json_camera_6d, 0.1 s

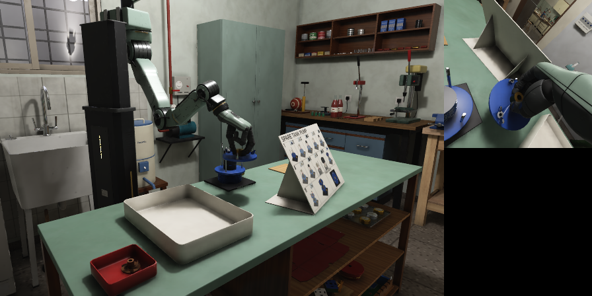R 69 10 1165, 0 98 22, 96 6 -29, 18, tips 20 37 148, 31 74 149, 7 76 150, -13 52 68. Base. Camera 457, 0 -98 -22
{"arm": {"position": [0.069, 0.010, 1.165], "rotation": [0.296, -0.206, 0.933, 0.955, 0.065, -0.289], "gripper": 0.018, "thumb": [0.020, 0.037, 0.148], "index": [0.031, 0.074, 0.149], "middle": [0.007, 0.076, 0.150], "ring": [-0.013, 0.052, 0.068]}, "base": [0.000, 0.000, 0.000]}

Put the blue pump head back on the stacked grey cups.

{"arm": {"position": [0.063, -0.032, 1.188], "rotation": [0.349, -0.209, 0.914, 0.937, 0.082, -0.339], "gripper": 0.004, "thumb": [0.023, 0.065, 0.138], "index": [0.029, 0.062, 0.145], "middle": [0.007, 0.062, 0.144], "ring": [-0.013, 0.052, 0.068]}, "base": [0.000, 0.000, 0.000]}
